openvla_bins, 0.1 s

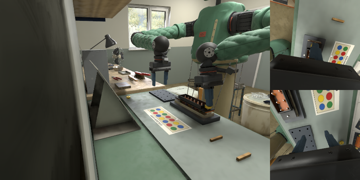R 141 -40 792, 3 95 30, -93 14 -33, 64. L 319 56 596, 10 99 11, -93 13 -33, 0. Base. Camera 1193, -3 -95 -30

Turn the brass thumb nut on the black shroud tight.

128 128 128 128 128 128 149 131 128 127 128 128 128 0 128 128 128
